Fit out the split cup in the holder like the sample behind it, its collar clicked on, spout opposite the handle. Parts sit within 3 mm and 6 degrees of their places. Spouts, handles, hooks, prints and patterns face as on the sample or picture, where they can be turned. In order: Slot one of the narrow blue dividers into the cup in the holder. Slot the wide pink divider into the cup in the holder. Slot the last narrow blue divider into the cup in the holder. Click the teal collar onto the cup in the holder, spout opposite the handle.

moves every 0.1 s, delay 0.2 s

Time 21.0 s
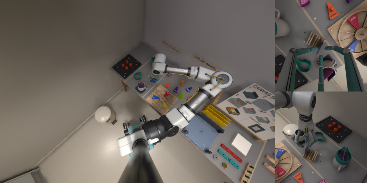C569 R539706364502600504466505406031t500479699i519511699m481511700e612617311

R501501502497500502500t500504501i496498501m505497500
R502504505493499503500
R502508505t500504500i496498500m505497500
R501510503t500506500i495497500m505497500
R500512499t500506500i495497500m505497500
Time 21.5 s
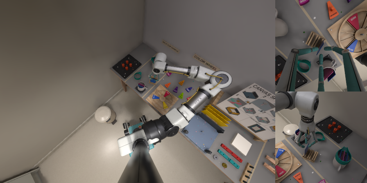C569 R539708366500600499466499406022t500482700i516509700m486508700e611617312

R500511498t500505500i495497500m505497500
R499508498t500506500i495497500m505497500
Rt500506500i495497500m505497500
Rt500505500i495497500m505497500
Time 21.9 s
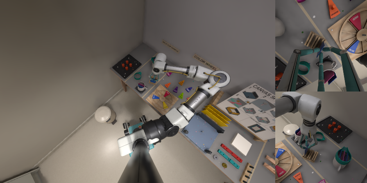C569 R539712366499600498466498406008t500489700i510505700m492505700e611619313

R499497499t500500499i494497499m500500499
R500488499t500506498i494496497m506496497
R499475499t500516494i483490492m518489492
R495456498500501500500t500525490i475485486m528483486
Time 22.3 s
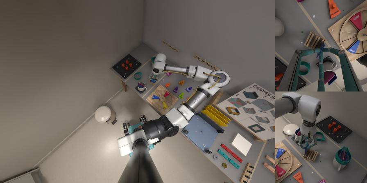C569 R539712366499600498466498406003t500491700i506504700m494504700e611618312

R488443495500502500500t500526488i471482483m530481483
R471444489501504500500
R454454481501505499500m528480484e473467505
R439471475501505499500i472481484e463466512
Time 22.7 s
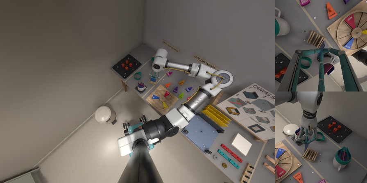C569 R535696365499600498464498407000t500494699i504504699m497504699e609611310

R434486473501505499500e458469515
R441498475501504500500
R453504480500503500500
R472507487i473481484m527479483
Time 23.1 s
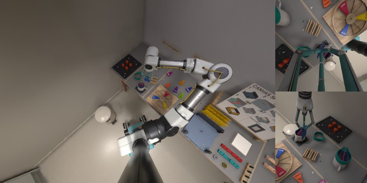C569 R516689357501600500459500409000t500494699i504504699m497504699e595600315

R486507493
R496506497
R499504498
R500503499
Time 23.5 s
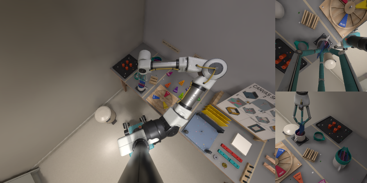C569 R509692354501600500458500409000t500494699i505504699m497504699e590597317

R500502499
hold
Ri473480484m526478483
hold
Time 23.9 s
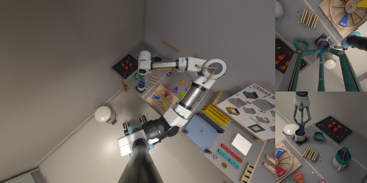C569 R509693354500600500458500409000t500494699i505504699m497504699e590598317

hold
R499500499501502501500
R499501499501503501500
R499502499501503501500
R499502499
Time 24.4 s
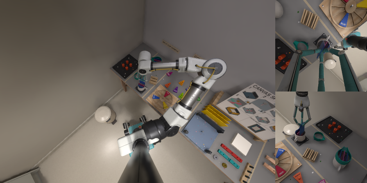C569 R509693354500600500457500410000t500494699i504503699m497503699e591598317

R499505499m525478484
R499510499
R499519499
R500528499
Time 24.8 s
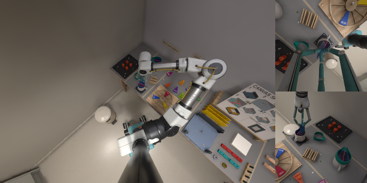C569 R509695354499600501455500411000t500493699i504503699m497503699e590599317

R500535499
R500539499
R500534499i474480485m525477484
R500526498
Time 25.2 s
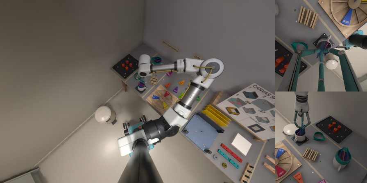C569 R509703354499600501455500411000t500493699i504503699m497503699e589601321

R500517499
R500511499
hold
R499504499
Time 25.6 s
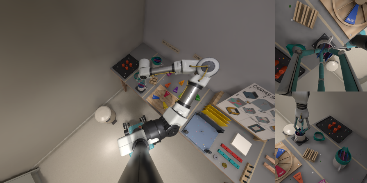C569 R509712354499600500455500411000t500493699i504503699m497503699e588604323

hold
hold
R500501499t500519492i481485489m519483489
R500499499t500507498i493495497m506494497
Rt500499500i501500500m499500500
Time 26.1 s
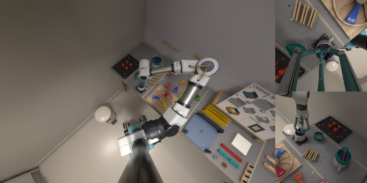C569 R509712355499600501455500411000t500493699i505503699m497503699e588604323

R499499499t500499500i501501500m499501500
R499498499t500498500i501501500m499500500
R499496499t500498500i502501500m498500500
R499487499t500495500i506503500m493503500
R499477501500502500500t500489500i513507500m486506500
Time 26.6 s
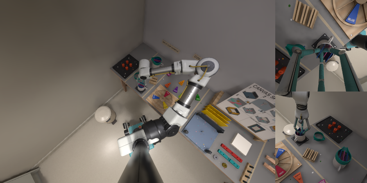C569 R509712354499600500455500411003t500490699i506504699m495505699e588603322

R495470511500509500500t500485500i516509500m483509500
R491470523500519500500t500482500i516509500m484509500e490493501
R486478536500530500500t500482500i514508500m485508500e483503512
R483488543500538500500t500482500i514508500m486508500e480513520
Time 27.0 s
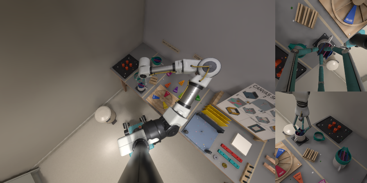C569 R508705356499600500450500413034t500477699i520512699m480512699e587601321

R483497546500542500500t500483500i515508500m485508500e476517524
R483503546500543499500t500483500i516509500m485509500e473515523
R483509544500543500500t500484500i515508500m485509500e473520524
R484517541500543500500t500491500i510506500e471520523
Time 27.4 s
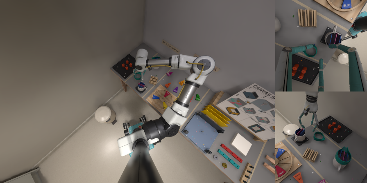C569 R503701370499600500419500442077t500454699i538522699m462522699e579604327

R487528535500543500500e473519520
R490536527501542500500e474516517
R493539516501534500500e482515513
R496537507501523500500
